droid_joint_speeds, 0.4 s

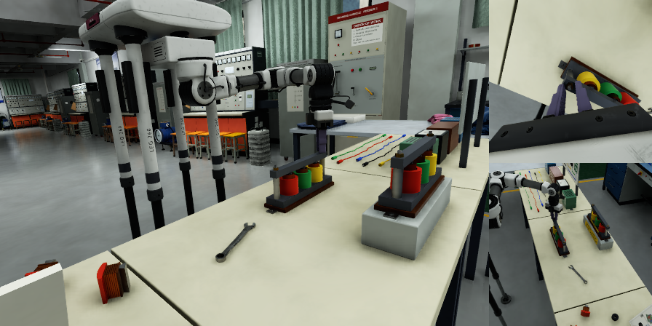R joints -84 95 90 119 86 87 101, 628 175 122, 0 0 -100, 69 -73 0, 20. Torso joints 628. Base. Camera 1083 -609 312, -70 67 -25, 71 70 -7

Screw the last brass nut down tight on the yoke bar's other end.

[-0.01, 0.08, -0.12, -0.01, -0.12, 0.07, 0.01, 0.46, 0.000, 0.000, 0.000, 0.000]
